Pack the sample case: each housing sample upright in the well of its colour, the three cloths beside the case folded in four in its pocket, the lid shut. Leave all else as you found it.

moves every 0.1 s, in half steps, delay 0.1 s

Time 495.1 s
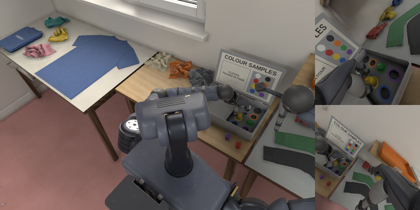C548 R598662367500600500565500576096t515488623i521606624m504606625r487607622l472604602e626634283 L587732427500600500407500463019t515473624i524438626m506439625r490457556l478458551e485695433

L499510499
L500510500
L499508501
L500504500t502488497m500505498
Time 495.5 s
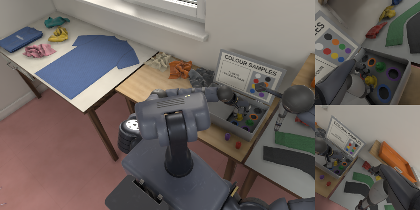C548 R598662367500600500565500576096t515488623i521606624m504606625r487607622l472604602e626634283 L586734427500600500407500463019t515473624i524438626m506439625r490457556l478458551e484696433

hold
hold
hold
Lt501494499i499503499m500502499
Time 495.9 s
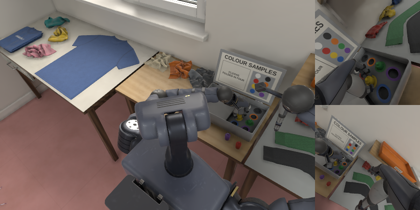C548 R598662367500600500565500576096t515488623i521606624m504606625r487607622l472604602e626634283 L586735427500600500407500463019t515473624i524438626m507439625r490457556l478458551e484696432

Lt499500500i500501500m499500500
Lt500502500i500498500m500498500
Lt500503500i500497500m500497500
Lt500503500i500496500m501496500
Lt500504500i500493500m500493500r500501502l500501501
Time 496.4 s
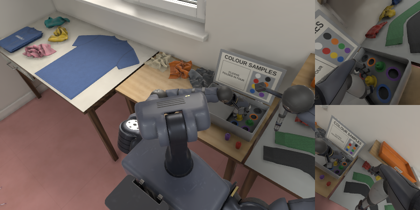C548 R598662367500600500565500576096t515488623i521606624m504606625r487607622l472604602e626634283 L586735427500600500407500463024t515475625i524436626m506437625r490457556l478458551e484696432

Lt500501500i500495500r500504504l501503503
Lr500501505l500501504
Lr500501503l501502504
Lt500499500r500499505l501501506
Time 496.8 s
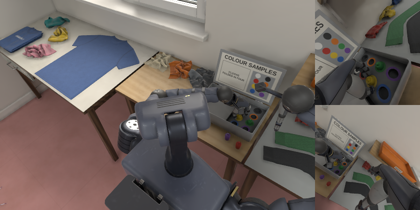C548 R598662367500600500565500576096t515488623i521606624m504606625r487607622l472604602e626634283 L586735427500600500407500463032t515477625i524430626m506430626r490459560l478460554e484696432

L500496500
L500488500
L500476500r500500502e501482507
L500462500
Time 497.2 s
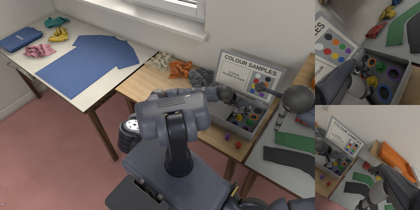C548 R598662367500600500565500576096t515488623i521606624m504606625r487607622l472604602e626634283 L586733427500600500407500463031t515477625i524430626m506430626r490459564l479461559e485696433

L499466501r500501501
L499482499r500501501
hold
hold
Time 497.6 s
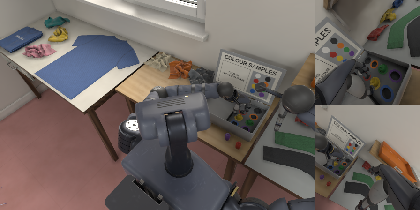C548 R598662367500600500565500576096t515488623i521606624m504606625r487607622l472604602e626634283 L586728427500600500407500463031t515476625i524430626m506430626r490460566l479461559e485692434

hold
L500488500
L500474500t500501500i500499500m500499500
L500456500
L497446500t500502500i500498500m500498500
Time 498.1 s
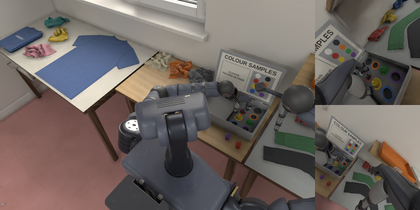C548 R598662367500600500565500576096t515488623i521606624m504606625r487607622l472604602e626634283 L586723427500600500407500463033t515477625i524429626m506430626r490460566l479461559e486690434

L486454497500508500500
L467468496500514500500t500502500i500498500m500497500
L436482491500518500500m500498500
L411488488500520500500t500502500i500498500m500498500
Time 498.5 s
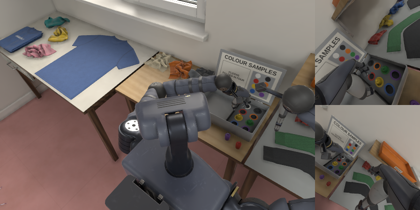C548 R598663367500600500565500576096t515488623i521606624m504606625r487607622l472604602e626634283 L579715426500600500404500471037t515479625i524427626m506427626r490460566l479461559e480687437

L399494485500520500500
L398496487500520500500t500502500i500498500m500498500
L398502487499520501500e395492501
L399510488499518501500t500502500i500498500e390484495
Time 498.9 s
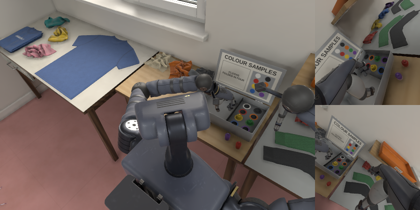C548 R598662367500600500565500576096t515488623i521606624m504606625r487607622l472604602e626634283 L558714423500600501401501486041t515481625i524425626m506425626r490460566l479461559e458687438

L402520491499518501500e392488487
L411528491499518501500m500499500
L436536493499514501500
L466546497499512501500
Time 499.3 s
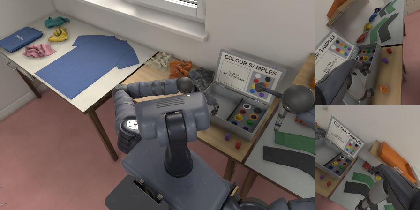C548 R597662367500600500565500576096t515488623i521606624m504606625r487607622l472604602e626634283 L541719422500600500400500497043t514482625i524424626m506424626r490460566l479461559e441685436

L487566499
L497582500500502500500m500501500
L500582500
L500568500i500501500
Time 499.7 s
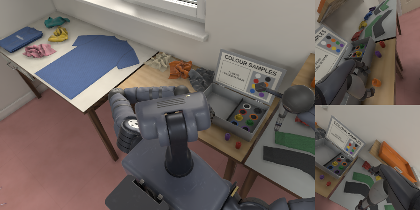C548 R598662367500600500565500576096t515488623i521606624m504606625r487607622l472604602e626634283 L538735421500600500400500501043t514482625i524424626m506424626r490460566l479461559e435690432

L500546500
L500528500
L500514500
hold
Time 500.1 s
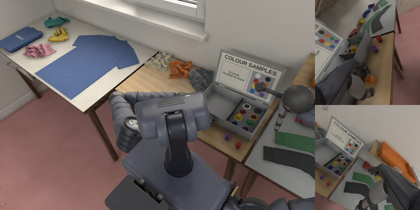C548 R598662367500600500565500576096t515488623i521606624m504606625r487607622l472604602e626634283 L538742422500600500400500501042t514482625i524425626m506425626r490460566l479461559e435692431

hold
Lt501495500i500506500m500505500
Li500507500m500506500
Lt500495500i500507500m500506500
Lt500495500i500507500m500506500
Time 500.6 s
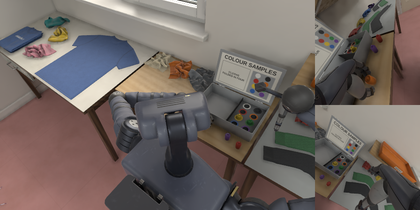C548 R598662367500600500565500576096t515488623i521606624m504606625r487607622l472604602e626634283 L538743422500600500400500501035t515479625i524429626m506428626r490460566l479461559e435693431

Lt500495500i500507500m500506500
Lt500495500i500507500m500506500
Lt500495500i500507500m500506500
Lt500500499i499502499m500506499
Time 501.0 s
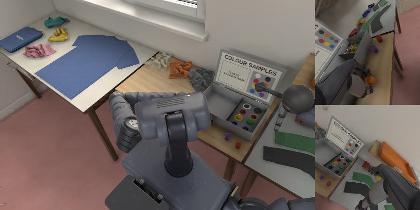C548 R598662367500600500565500576096t515488623i521606624m504606625r487607622l472604602e626634283 L538743422500600500400500501023t515474625i524437626m506436626r490460566l479461559e435693431

Lm500506500
Lt501496499i499505498m500501499
Lt501490499i500507499m500501499r500500499
Lt501486498i499508499m500502498r500500497l500500498
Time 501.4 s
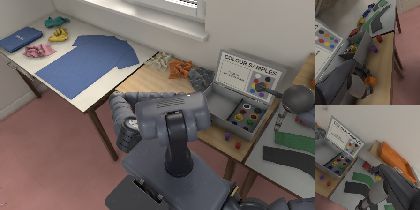C548 R598662367500600500565500576096t515488623i521606624m504606625r487607622l472604602e626634283 L538743422500600500400500501021t515476624i524439625m506441626r490460566l479461559e435693431

Lt501488498l501500497
Lr500500497
Lm499504499r500500497l501499497
Lt502489497r500500497
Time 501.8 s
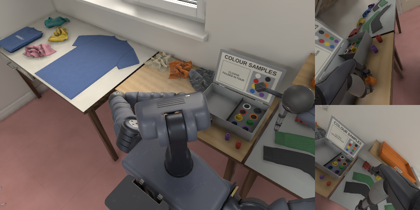C548 R598662367500600500565500576096t515488623i521606624m504606625r487607622l472604602e626634283 L538742422500600500400500501019t514473625i524439627m507440625r490460563l479461557e435693431

Lr500500497l500500498
L499498499t502488497i499508497r500500497l500500498
L500492500l500500498
L500482500m500504498r500499497l500499498
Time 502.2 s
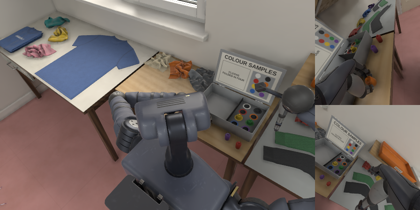C548 R598662367500600500565500576096t515488623i521606624m504606625r487607622l472604602e626634283 L538742421500600500400500501019t514473624i524439627m506440626r490460560l479461554e435692431

L500462500
L500444500t502487497l500499499
L500424500r499499499l500499499
L500412500i498509497
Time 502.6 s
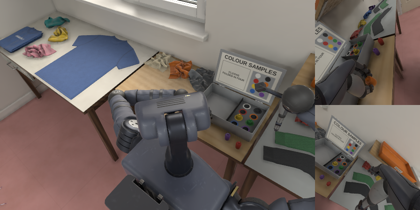C548 R598662367500600500565500576096t515488623i521606624m504606625r487607622l472604602e626634283 L538733422500600500400500501018t514473624i525439626m506440625r490459557l479460552e435689433

L500420500r500498499l500499499e507466513
L504436499499498501500
L520460500500490500500t502486497
L540478502500484500500
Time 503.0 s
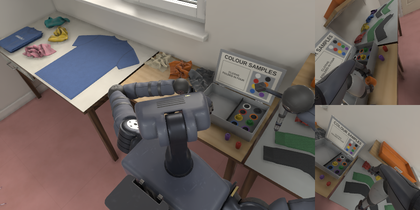C548 R598662367500600500565500576096t515488623i521606624m504606625r487607622l472604602e626634283 L538719421500600500400500500018t514473624i525439626m506440625r490457556l478458551e436684435

L564488504500484500500
L582490505500484500500
L598494506500482500500
L603494506500482500500
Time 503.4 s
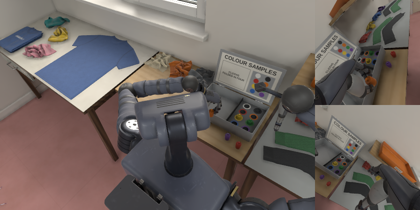C548 R598662367500600500565500576096t515488623i521606624m504606625r487607622l472604602e626634283 L553715422500600500401500487018t514473625i525439626m506440625r490457556l478458551e456687438

L602496505500482500500
L598498506501482499500
L596500508501484499500
L598502509501484499500
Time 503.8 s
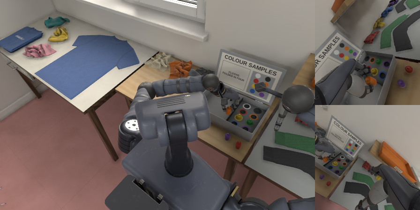C548 R598662367500600500565500576096t515488623i521606624m504606625r487607622l472604602e626634283 L572714424500600499403500475018t514473625i525439626m506440625r490457556l478458551e473687438

L602504510501484499500
L602504510501484499500e592486472
L592506509501486499500e583486470
L575510509501486499500e569490470
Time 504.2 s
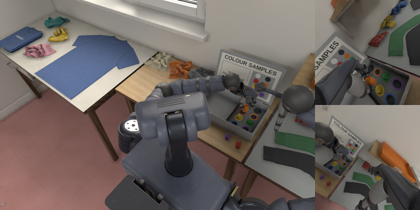C548 R598662367500600500565500576096t515488623i521606624m504606625r487607622l472604602e626634283 L596715426500600500407499463018t514473625i525439626m506440625r490457556l478458551e498685431

L548520505501486499500
L524530504501490499500
L509548503
L501560501
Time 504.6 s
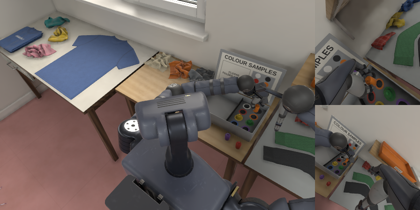C548 R598662367500600500565500576096t515488623i521606624m504606625r487607622l472604602e626634283 L605719427500600500410500456018t514473625i525439626m506440625r490457556l478458551e504685428

L499550501
L499530499500498500500
L500512500
hold
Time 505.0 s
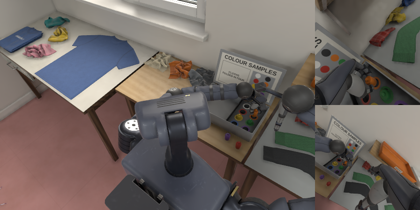C548 R598662367500600500565500576096t515488623i521606624m504606625r487607622l472604602e626634283 L605728427500600500411500455018t514473625i525439626m506440625r490457556l478458551e504690426

hold
hold
L500502500
L500504500
L500506500t503486496i498510497
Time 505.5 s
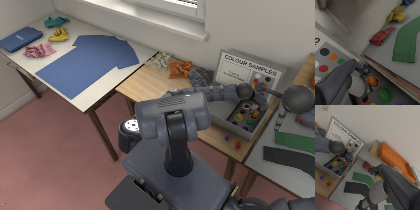C548 R598662367500600500565500576096t515488623i521606624m504606625r487607622l472604602e626634283 L605729427500600500411500455018t514473625i525439626m506440625r490457556l478458551e504691426

L501506501
L500506500
L500504500
L500504500
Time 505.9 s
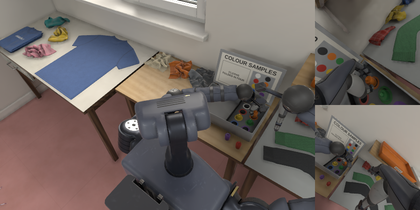C548 R598662367500600500565500576096t515488623i521606624m504606625r487607622l472604602e626634283 L606731427500600500411500455018t514473624i525439626m506440625r490457556l478458551e504691426

L500506500
L500508500
L500508500
L500508500
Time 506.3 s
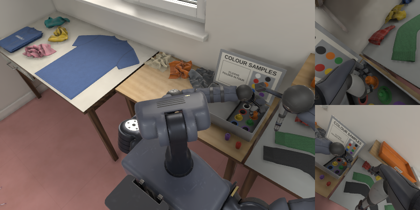C548 R598662367500600500565500576096t515488623i521606624m504606625r487607622l472604602e626634283 L606732427500600500411500455018t514473624i525439626m506440625r490457556l478458551e504692426

L500510500
L499510501
L497508500
hold
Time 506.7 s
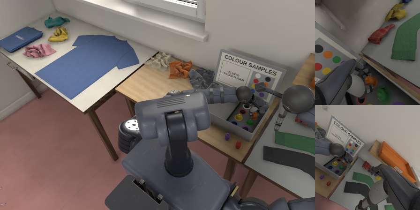C548 R598662367500600500565500576096t515488623i521606624m504606625r487607622l472604602e626634283 L606734427500600500411500455018t514473624i525439626m506440625r490457556l478458551e504693425

L500500500
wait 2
Lt503490498i498508498m500503499
Lt501497499i499503499m500501499
Lt500501500i500499500m500499500
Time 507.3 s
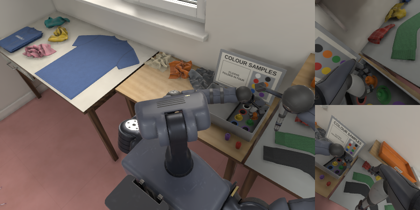C548 R598662367500600500565500576096t515488623i521606624m504606625r487607622l472604602e626634283 L606734427500600500411500455018t514473624i525439626m506440625r490457556l478458551e503693425

Lt499502500i500498500m500498500
Lt500503500i500496500m500496500
Lt500504500i500496500m500495500
Lt500504500i499492499m500492500r500500503l500501504
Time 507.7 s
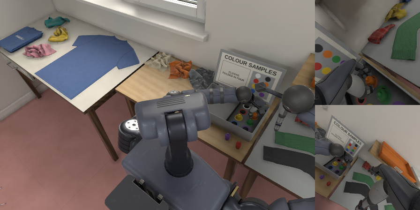C548 R598662367500600500565500576096t515488623i521606624m504606625r487607622l472604602e626634283 L606734427500600500411500455023t514475624i525437626m506438625r490457556l478458551e503693425

Lt501500500i499494499r500501504l500501503
Lr500502507l501502506
Li499499500r499501504l500501503
L500498500t500499500r499499503l500500503
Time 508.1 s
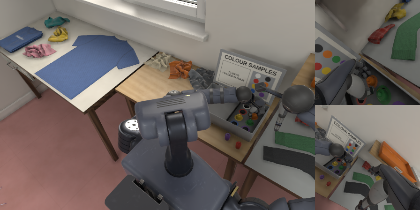C548 R598662367500600500565500576096t515488623i521606624m504606625r487607622l472604602e626634283 L606734427500600500411500455032t515477624i524429625m506430625r490459561l478460555e503693425

L500492500i500501500r500500502l500500502
L500482500r500500502
L500470500
L500462500r500501501l501500501e500476508
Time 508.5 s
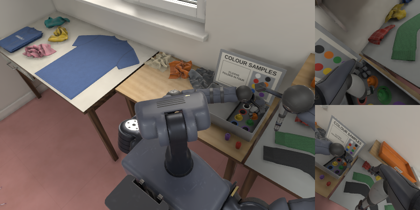C548 R598662367500600500565500576096t515488623i521606624m504606625r487607622l472604602e626634283 L606732427500600500411500455032t515477624i524430626m506430625r490459564l478460558e504692426

L499472499r500501501
hold
Lr500500501l500501501
Lr500500501
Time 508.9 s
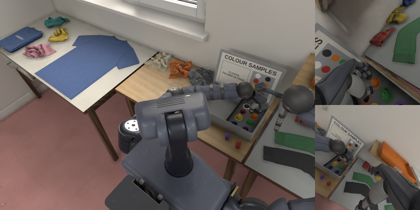C548 R598662367500600500565500576096t515488623i521606624m504606625r487607622l472604602e626634283 L605727427500600500411500455031t515477624i524430626m506430625r490459565l479461559e504689427

L500498500
L500488500
L500474500t500501500i500499500m500499500
L501456499
L500446497500502500500t500502500i500498500m500498500
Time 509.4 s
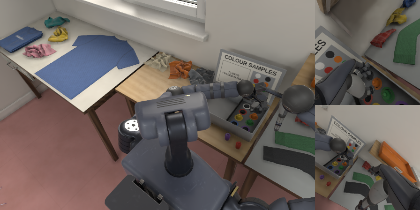C548 R598662367500600500565500576096t515488623i521606624m504606625r487607622l472604602e626634283 L605724427500600500411500455032t515477624i524430626m506430625r490460566l478461560e504688427

L491454489500508500500
L480472478500516500500t500502500i500498500m500498500
L463486455500522500500
L447490434500524500500t500502500i500498500m500498500
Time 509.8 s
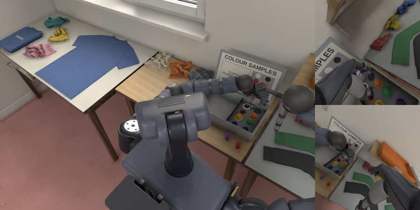C548 R598662367500600500565500576096t515488623i521606624m504606625r487607622l472604602e626634283 L603715424500600500407500462036t515479624i524428626m506428625r490460566l478461560e503685429

L437492421500524500500e459506519
L436496420499524501500
L439502420499524501500
L441510420499524501500
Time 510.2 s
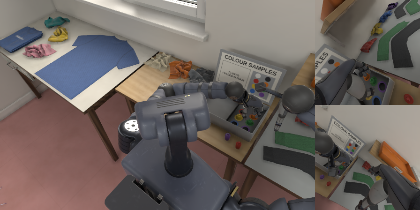C548 R598662367500600500565500576096t515488623i521606624m504606625r487607622l472604602e626634283 L590714407500600500402500479039t515480624i524426626m506426625r490460566l478461560e495687432

L444520423499524501500
L451526430499522501500
L466536452499518501500
L483548475500514500500
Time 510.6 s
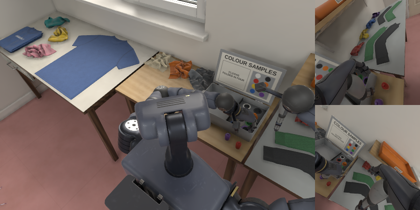C548 R598662367500600500565500576096t515488623i521606624m504606625r487607622l472604602e626634283 L579719392500600500400500495039t515480624i524426626m506426625r490460566l478461560e489691433

L493570490500508500500
L497584497
L499580501e482532490
L499566501
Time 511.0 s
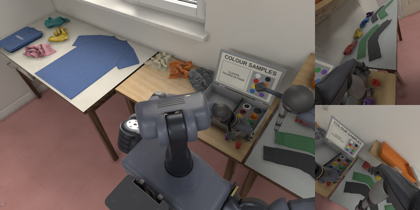C548 R598662367500600500565500576096t515488623i521606624m504606625r487607622l472604602e626634283 L577734390500600500400500500039t515480624i524426626m506426625r490460566l478461560e485699431

L500546500
L500528500
L500512500
L500504500
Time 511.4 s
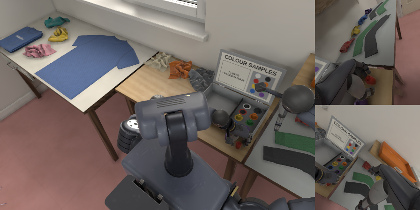C548 R598662367500600500565500576096t515488623i521606624m504606625r487607622l472604602e626634283 L577742390500600500400500500039t515480624i524426626m506426625r490460566l478461560e483703430

hold
Lt500495500i500505500m500504500
Lt500494500i500506500m500505500
Li500506500m500505500
Lt500495500i500506500m500505500
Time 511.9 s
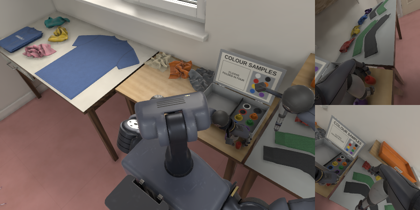C548 R598662367500600500565500576096t515488623i521606624m504606625r487607622l472604602e626634283 L577743390500600500400500500033t515477624i524430626m506429625r490460566l478461560e483703429

Lt500496500i500506500m500505500
Lt500496500i500506500m500505500
Lt500495500i500506500m500505500
Lt501500500i499501500m500505500
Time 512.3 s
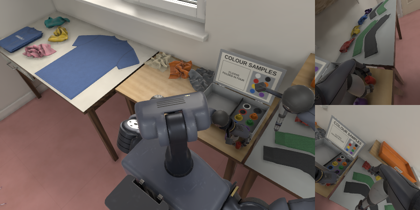C548 R598662367500600500565500576096t515488623i521606624m504606625r487607622l472604602e626634283 L577743390500600500400500500022t515473625i524436626m506435625r490460566l478461560e483703429

Li499500499m500505500
Lt501495499i499505499m500501500
Lt500489498i499507499m500501499r500500499l501499499
Lt500487497i499507498m500501498r500500497l501500497
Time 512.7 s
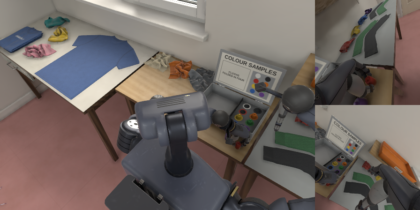C548 R598662367500600500565500576096t515488623i521606624m504606625r487607622l472604602e626634283 L577742390500600500400500500021t515474625i524437626m506439626r490460566l478461560e483703429

Li499507498m500503498
Lr500500497l501500497
Lr500500497l501500497
hold
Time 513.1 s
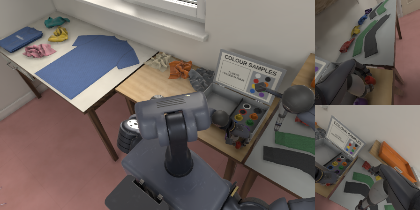C548 R598662367500600500565500576096t515488623i521606624m504606625r487607622l472604602e626634283 L577743390500600500400500500019t514471625i524437626m506438625r490460563l479461557e483703429

Li499508498r500500497l500500498
L500498500r500500497l500500498
L500492500t502489497m500504498l500499498
L500480500r500499497l500499498
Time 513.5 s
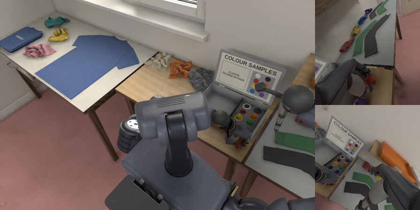C548 R598662367500600500565500576096t515488623i521606624m504606625r487607622l472604602e626634283 L577742390500600500400500500019t514471625i525437626m506438625r490460560l479461554e483703430

L500462500t502488497
L500444500m500504499l500499499
L501426499r499499499
L500414500
